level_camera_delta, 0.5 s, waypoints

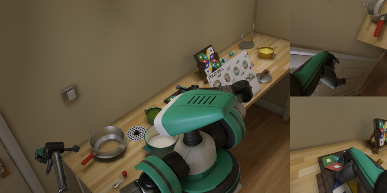R 84 1203 1531, -46 87 14, 5 -13 99, 17, tips 15 25 124, 15 69 125, 6 45 62, -10 43 56, -22 42 51. L -584 998 852, -41 89 -20, 44 0 -90, 36, tips 15 -12 124, 15 -81 126, 6 -44 74, -10 -40 66, -21 -39 60. Base. Camera 1245, -7 60 80, 99 12 0

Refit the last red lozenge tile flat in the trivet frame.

R501506502500500500485t501507499i500494499m500499501r500500500l501499501 L500500500500500500501t500501500i500500500m500500500r500500500l501500499 B500500500
